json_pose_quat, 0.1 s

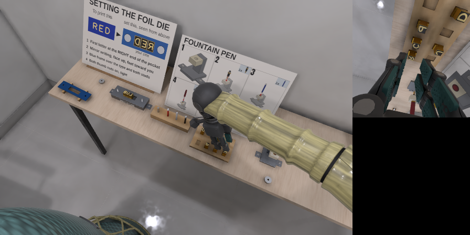R 622 -235 94, 3 -42 -91, 100 7 0, 26. Base. Camera 244 -206 801, 47 20 -86, 46 -88 5
{"arm": {"position": [0.622, -0.235, 0.094], "rotation": [0.157, 0.666, 0.714, -0.148], "gripper": 0.026}, "base": [0.000, 0.000, 0.000]}

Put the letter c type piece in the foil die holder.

{"arm": {"position": [0.622, -0.240, 0.079], "rotation": [0.158, 0.666, 0.713, -0.150]}}
